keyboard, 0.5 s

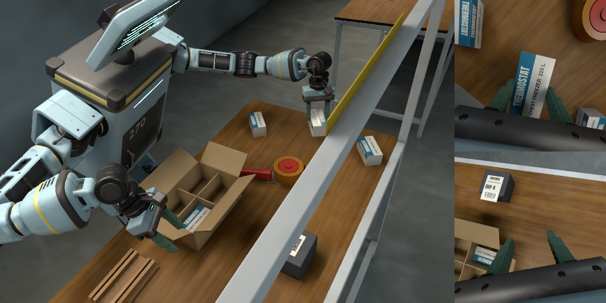R -199 713 537, 50 86 -7, -13 0 -99, 58. L 265 836 1148, 0 99 -17, -100 0 0, 55. Base. Camera 967, -6 65 76, 100 10 0

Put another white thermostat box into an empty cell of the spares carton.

L> a67 r79 s53 e6 x4
